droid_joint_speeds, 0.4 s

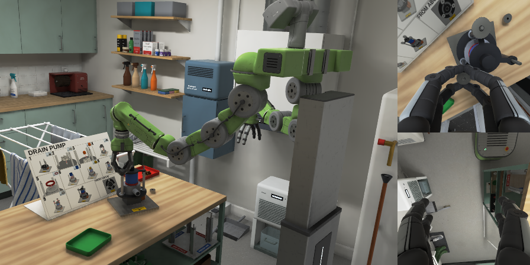R joints 27 -14 91 34 123 144 6, 465 -393 210, 0 0 -100, 0 100 0, 126, tips 18 -74 147, 18 74 147, -18 74 147, -18 -74 147. L joints 18 38 6 74 108 162 147, 590 360 177, 0 0 -100, -55 -83 0, 0, tips 18 6 146, 18 -6 146, -18 -7 146, -18 6 146. Torso joints 845. Base. Camera -624 1213 759, 65 -71 -26, -73 -68 5

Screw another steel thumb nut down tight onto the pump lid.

[0.00, 0.00, 0.00, 0.00, 0.00, 0.00, 0.00, 0.00, 0.000, 0.000, 0.000, 0.000, 0.000, 0.000, 0.000, 0.000, 0.000, 0.000, 0.000, 0.000, 0.00, -0.07, 0.17, -0.12, 0.05, -0.06, -0.90, 1.00, 0.000, -0.007, -0.005, 0.000, 0.014, -0.009, 0.000, 0.012, -0.005, 0.000, -0.014, -0.007, 0.000, 0.000, 0.000, 0.000]
